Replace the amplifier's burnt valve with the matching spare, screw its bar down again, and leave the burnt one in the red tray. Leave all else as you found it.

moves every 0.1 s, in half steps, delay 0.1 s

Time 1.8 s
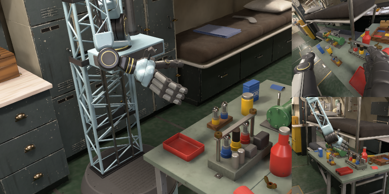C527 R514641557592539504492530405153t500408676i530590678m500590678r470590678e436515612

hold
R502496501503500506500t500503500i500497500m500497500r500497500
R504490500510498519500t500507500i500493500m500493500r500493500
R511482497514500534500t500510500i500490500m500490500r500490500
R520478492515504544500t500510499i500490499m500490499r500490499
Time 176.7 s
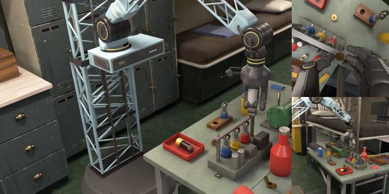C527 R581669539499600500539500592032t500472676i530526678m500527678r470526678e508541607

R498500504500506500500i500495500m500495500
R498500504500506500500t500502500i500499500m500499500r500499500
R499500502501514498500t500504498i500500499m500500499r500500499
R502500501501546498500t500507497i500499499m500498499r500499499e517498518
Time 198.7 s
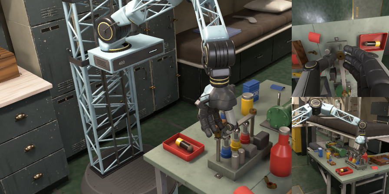C527 R543669504500600500459500591022t500477676i530518677m500522678r470519678e535565615

R495500502500532500500r500501500
hold
Rm500499500
R497502501t500504499
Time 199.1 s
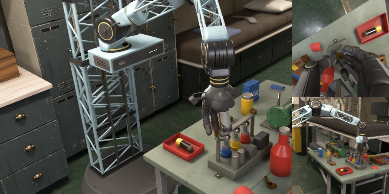C527 R543669504500600499481501598022t500476676i530518677m500521678r470520678e535566615

R497502501502496501500t500502500
R496500503502492501500t500499500m500500499
R495498502500468500500i500501500m500501500
R493496501500436500500t500499500r500501500e487482495
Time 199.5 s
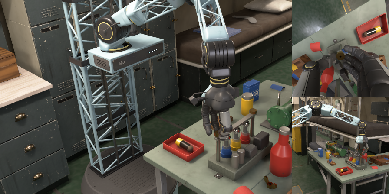C527 R542669504500600500477500597024t500475676i530518677m500522677r470520678e535565615

R493496501500416500500t500499500i500502500m500502500r500502500
R496498498500410500500t500498500i500503500m500502500r500503500
R498498499500408500500t500496499i500505500m500504500r500504500
R500498500500406500500t500497499m500502500r500504500
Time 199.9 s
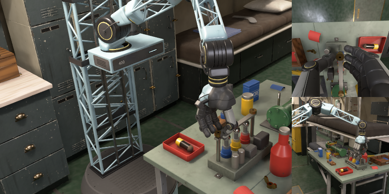C527 R541668504500600500427500568028t500473677i530521677m500524678r470522678e530560613

R500498500498406499500i500504500e477478492
R500498500498404499500m500501500
R500500500500404500500i500502500r500501500
R500498500500404500500
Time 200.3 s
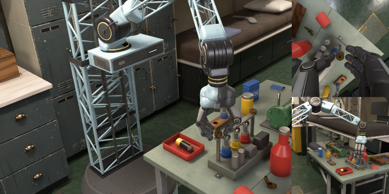C527 R542668504500600500400500507032t500471676i530525677m500526678r470526678e525556611

R499500502500404500500t500501500
R500498500498406499500
R500500500500406500500
R500500500500404500500e475486487
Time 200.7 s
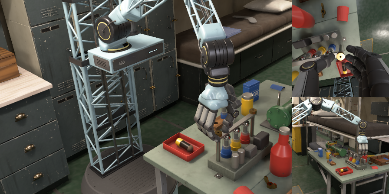C527 R542668504500600500418500443032t500471676i530526677m500526678r470526678e519552608

R500498500500404500500
R500500500498404499500
R498500499498406499500
R500500500500404500500
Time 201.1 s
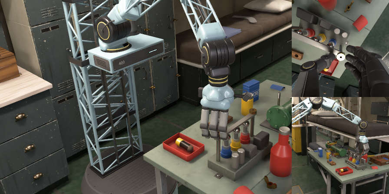C527 R542668504500600500473500404032t500472676i530526677m500526678r470526678e513548605

R502498501500402500500
R502500501500402500500
R497498501500402500500
R498498499500400500500
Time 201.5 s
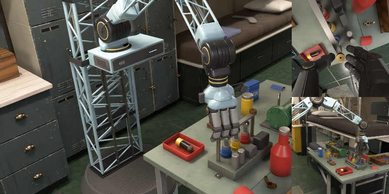C527 R542668504500600500540500409032t500472676i530526677m500526678r470526678e506546601

R500500500500400500500
R500502500500400500500e473494488
R500500500500402500500
R500498500500402500500
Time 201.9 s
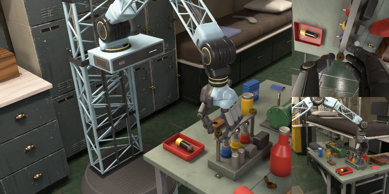C527 R542668504500600500586500450032t500472676i530526677m500526678r470526678e501545598

R500500500500400500500
R500500500498400499500
R500500500498400499500
R500498500500402500500
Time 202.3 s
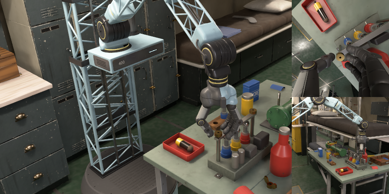C527 R542668504500600500596500527032t500472676i530526677m500526678r470526678e492544594

R500500500500402500500
R500500500500400500500
R499502502500400500500
R500504500500400500500
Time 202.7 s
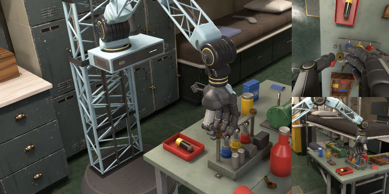C527 R542668504500600500556500583032t500472676i530526677m500526678r470526678e485545590

R500506500500416500500
R500504500500452500500
hold
hold
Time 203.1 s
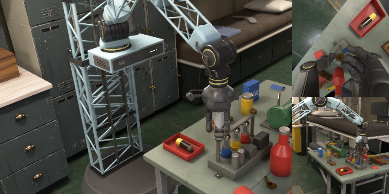C527 R542669504500600500511500599032t500472676i530526677m500526678r470526678e482546587

hold
R500498500500502500500t500502500i500499500m500498500r500498500
R499498502500504500500t500504500i500497500m500496500r500496500
R499500502500506500500t500504500m500496500r500496500
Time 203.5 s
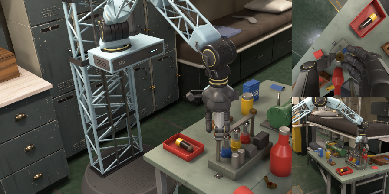C527 R542669504500600500512500599030t500472676i530525677m500526678r470525678e482546587

R497500501500514500500t500504500i500497500m500496500r500496500
R500500500500544500500t500501500i500501501m500501500r500501500e520496513
R500500500500578500500t500503499i500501500m500500499r500500499
R502500501500596500500t500505498i500499499m500498499r500499499
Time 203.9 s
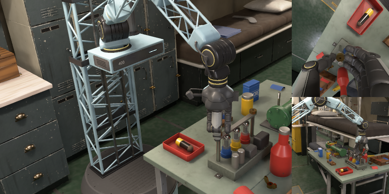C527 R542669504500600500541500591025t500475676i530524678m500523678r470523678e485545590

R499500502500600500500t500507497i500498499r500497499
R499500502500598500500t500507498i500497500m500497500
R502498501500598500500i500498500r500498500
R502498501500598500500m500496499
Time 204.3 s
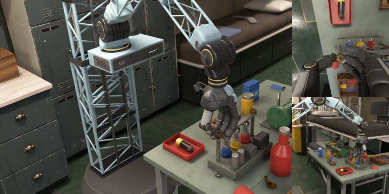C527 R542669504500600500590500543022t500477675i530521677m500522678r470520677e491545593

R502498501500598500500i500499500r500499500
R500498500500598500500t500505499r500499500
R500498500500598500500i500499500m500495499r500499500e537504520
R500500500500598500500i500499500r500499500
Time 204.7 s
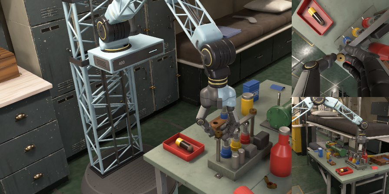C527 R542669504500600500599500484021t500478675i530520677m500522678r470519677e496545596

R502500501500598500500t500505499i500499500r500499500
R500500500500598500500i500499500m500494498r500499500
R500500500500598500500t500506498i500499500r500499500
R500500500500598500500i500499500r500499500
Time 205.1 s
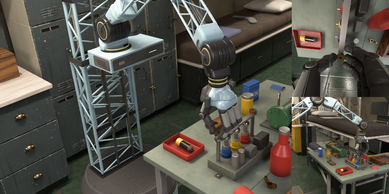C527 R542669504500600500558500419021t500478675i530519677m500522678r470518677e505546601

R500500500500598500500e537510520
R498498499500598500500t500505499
R498498499500598500500t500504499
R498500499501598498500
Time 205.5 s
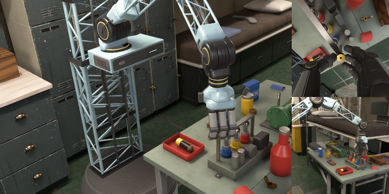C527 R542669504500600500492500400021t500478675i530519677m500523678r470517677e512548604

R497500501501598498500m500494499
R497500501500598500500t500503499i500501500m500495499r500501501
R497500501502598501500e538520518
R500500500502596501500t500502500
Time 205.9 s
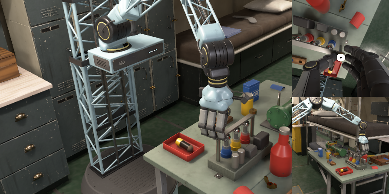C527 R542669504500600500430500429022t500478676i530519677m500523678r470518677e518551607

R500500500502594501500
R500500500500594500500m500496499
R499500502500594500500t500502499i500501501r500501500
R499500502500594500500t500502499m500497499
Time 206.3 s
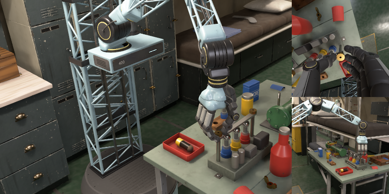C527 R542669504500600500402500480022t500477676i530519677m500522678r470518678e523554609

R497500501500594500500t500501499
R498502499502596501500i500501500e531530514
R500502500502596501500t500503499
R500500500500594500500t500506498i500499499m500496499r500499499
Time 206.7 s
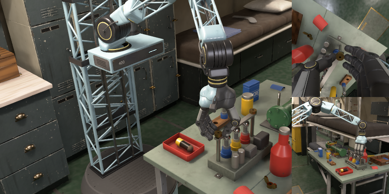C527 R542669504500600500415500553023t500476676i530521678m500522678r470519678e530560613

R497500501500592500500t500508498i500497499m500495499r500498499
R498500499500592500500t500509497r500498499
R498500499502582501500r500498500
R497500501502552501500m500495498e515518506
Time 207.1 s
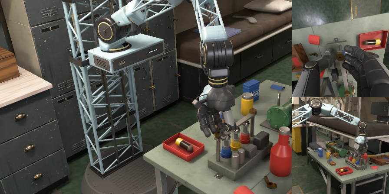C527 R542669504500600500463500593022t500477676i530518677m500521678r470517677e534564614

Rt500507498
Rt500506498r500501500
Rt500505499i500501501m500496499
Rt500504499i500501500m500497499
R499500502500496500500t500501500i500500499m500499500r500499500
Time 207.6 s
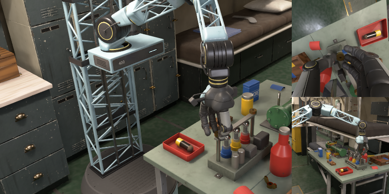C527 R542669504500600500472500596022t500476676i530519677m500521678r470517677e535566615

R499498502500486500500t500500499i500500499m500501500r500499500
R497496501500454500500t500499500i500501500r500501500
R497496501500426500500m500501500
R497496501500410500500t500499500i500502501m500502500r500502500
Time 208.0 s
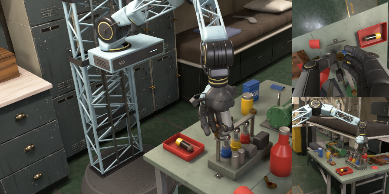C527 R541668504500600500453500588025t500475676i530519677m500522678r470517677e533563614

R500498500500406500500t500497499i500504500m500504500r500504500
R502498501500406500500t500496499i500504500r500504500e479480493
R500498500498408499500m500502500
R499498502498408499500t500499500i500503501r500504501
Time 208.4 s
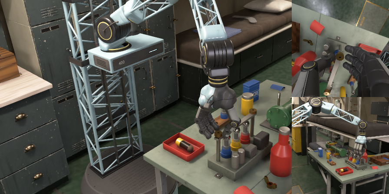C527 R541668504500600500409500541031t500471676i530523677m500526678r470521677e528558612

R500500500500406500500i500503501r500504501
R500498500500406500500r500504501
R502500501500406500500
R500498500498406499500i500501500e476482490
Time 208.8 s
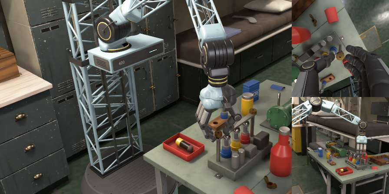C527 R542668504500600500401500484032t500471676i530525678m500526678r470525678e524555610

R500500500498404499500
R498500499500404500500
R500498500500404500500
R498498499500404500500
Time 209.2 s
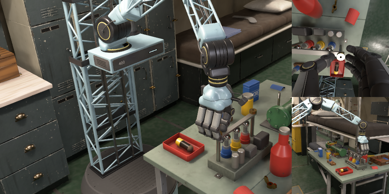C527 R542668504500600500440500420032t500471676i530526678m500526678r470526678e516550606

R501500503500402500500
R500500500500402500500
R498500499500404500500
R500500500500404500500
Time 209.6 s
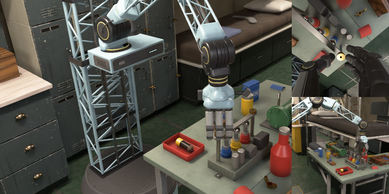C527 R542668504500600500497500400032t500471676i530526678m500526678r470526678e511548604

R500500500498404499500e473488488
R499498502498404499500
R500498500500404500500
R498500499500402500500
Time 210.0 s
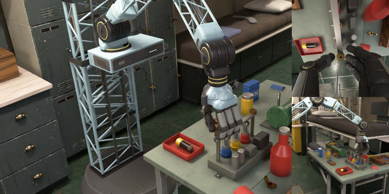C527 R542668505500600500568500426032t500471676i530526678m500526678r470526678e503545600

R500500500500402500500
R499500502500404500500
R500498500500404500500
R498500499500402500500
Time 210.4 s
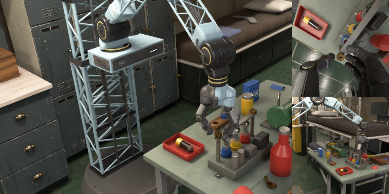C527 R542668505500600500599500486032t500471676i530526678m500526678r470526678e496544596

R500500500500400500500
R502500501500400500500
R502500501500400500500e471500487
R498500499498400499500
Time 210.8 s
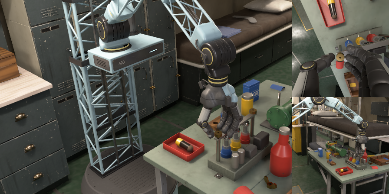C527 R542668505500600500588500547032t500471676i530526678m500526678r470526678e491544593

R498502499498398499500
R500504500500398500500
R500504500500420500500
R500502500500460500500
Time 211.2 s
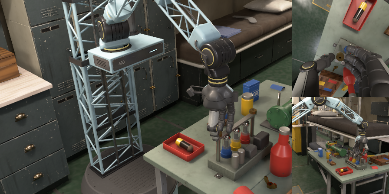C527 R542668504500600500535500594032t500471676i530526678m500526678r470526678e484545589

hold
R502500501500500500500
hold
R499500502500502500500t500503500i500497500m500497500r500497500
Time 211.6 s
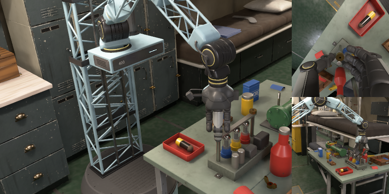C527 R542669504500600500518500598032t500471676i530526678m500526678r470526678e483545588

R499500502500504500500t500504500i500495500m500495500r500495500
R500500500500506500500t500504500m500495500r500495500
R500500500500506500500t500504500i500497500
R500500500500526500500t500502500i500500499m500500499r500500499
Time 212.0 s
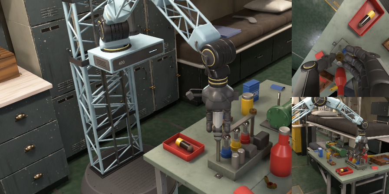C527 R542669504500600500521500598024t500474676i530522678m500522678r470522678e483545588

R500500500500562500500t500504498i500499499m500499499r500499499
R500500500500590500500t500506498i500498499m500498499r500498499
R502500501500600500500
R499498502500600500500t500506498i500498500m500496499r500498500
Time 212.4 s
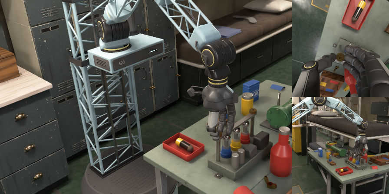C527 R542669504500600500562500578022t500476675i530520677m500522677r470520677e488545591

R499498502500600500500r500498500e538498522
R501498503500602500500m500495499
R502498501500602500500i500499500
R500498500501602498500
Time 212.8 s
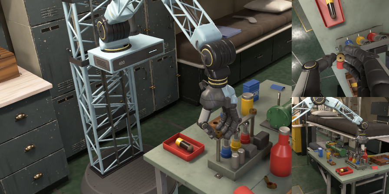C527 R542669504500600500596500527022t500477675i530519677m500522678r470518677e494545594

R500498500501600498500i500499500r500499500
R500498500500598500500m500494499
R500498500502598501500t500505499e541506522
R500500500502598501500
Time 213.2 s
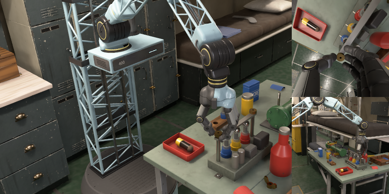C527 R542669504500600500586500450022t500477675i530518677m500522678r470517677e502545599

R499500502500596500500i500499500
R499500502500596500500t500506499m500493498r500499500
R499500502500596500500
R500500500502598501500t500504499m500493498
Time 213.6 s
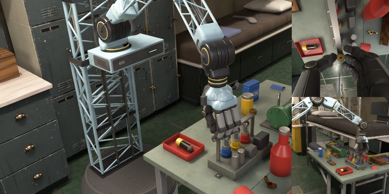C527 R542669504501600500534500406021t500478675i530517677m500522679r470517677e509547603

R498500499502598501500t500502499i500501500m500494498r500501500
R498500499500596500500t500501500i500501501
R497500501500596500500t500501500i500502501m500495499r500502501
R499500502500598500500t500501500e535518519
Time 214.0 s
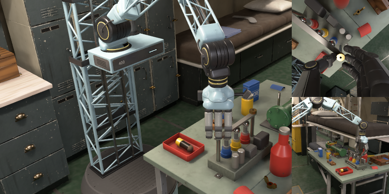C527 R542669504500600500467500406022t500477676i530518677m500522678r470517677e515549606

R499500502502598501500t500501500m500496499
R499502502502596501500r500501500
R500502500500596500500t500500499i500501500
R500500500500596500500m500497499
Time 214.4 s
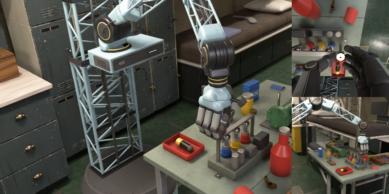C527 R541669504500600500414500449023t500476676i530519678m500522679r470519678e521553609

R499500502500594500500r500501500e533522515
R500500500500592500500t500503499m500496499r500499500
R500500500500592500500t500506498i500498499m500495498
R500500500500594500500t500508498i500497499m500494498r500497499
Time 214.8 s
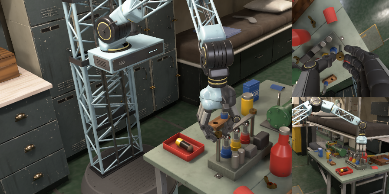C527 R541669504500600500401500513023t500476676i530520678m500522678r470519678e527558612

R498500499502594501500m500493498
R500500500502594501500e527528510
R497502501500594500500e541542517
R497502501500596500500t500506498m500494498e561572526
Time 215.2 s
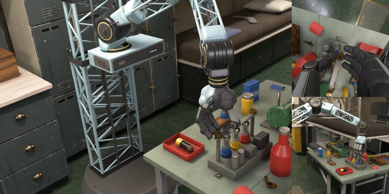C527 R542669504500600500430500572022t500477676i530517677m500521678r470517677e533564614

R499502502500584500500t500504498i500501500m500495498r500501500e562584524
R500502500500550500500t500504499m500496499e540560514
R497500501500518500500
Rt500506498i500499500m500494498
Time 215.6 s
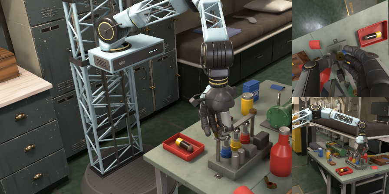C527 R542669504500600500471500596022t500476676i530518677m500521678r470517677e542575618

Rt500507498r500499500
Rt500504499m500496499
R497498501500496500500t500501500i500501500m500499500r500499500
R497498501500484500500t500499500m500501500r500501500e490484497
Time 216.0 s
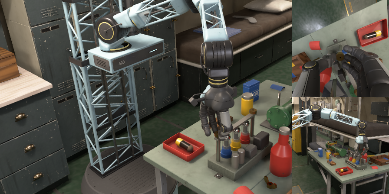C527 R542669504500600500471500596022t500476676i530517677m500521678r470517677e542575618

R497498501500452500500t500499500i500502500m500501500r500502500e465448486
R497496501500422500500t500499500i500502500m500501500r500503500e439416474
R498492499500406500500t500499500i500502500m500502500e439424474
R502494501500404500500t500496500i500504500m500504500r500504500
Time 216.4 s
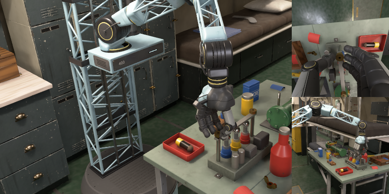C527 R541668504500600500431500572026t500473676i530519677m500522678r470519677e532562614

R504498502500406500500m500504500
R502500501498408499500t500497499i500503500
R498498499498408499500t500500499i500503501r500504501
R499500502500406500500t500501500i500503501r500504501
